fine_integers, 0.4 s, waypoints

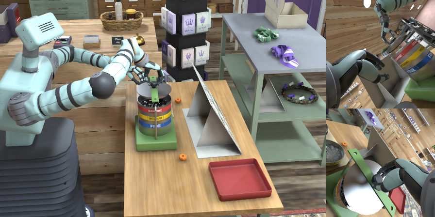R 554 31 1057, 0 0 -100, 97 26 0, 23, tips 13 22 104, 18 58 105, 3 57 105. L 502 230 964, 55 -61 -57, -39 42 -82, 22, tips 13 -22 104, 18 -57 105, 3 -56 105. Base. Camera 487 -1530 1847, 6 86 -51, 100 -7 -1
55389,3066,105741,-19068,-24934,-17,2307,1272,2200,10412,1767,5788,10495,300,5746,10467,50161,23035,96355,-9128,23604,-12298,2168,1287,-2230,10444,1763,-5671,10543,344,-5645,10515,0,0,0

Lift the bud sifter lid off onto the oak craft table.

53873,-11782,106229,-19074,-24936,-27,810,1384,3670,10021,1711,4814,10213,332,5266,10306,50112,22976,96346,-9123,23604,-12297,2167,1280,-2226,10443,1760,-5623,10542,342,-5706,10517,-1,-12,-1
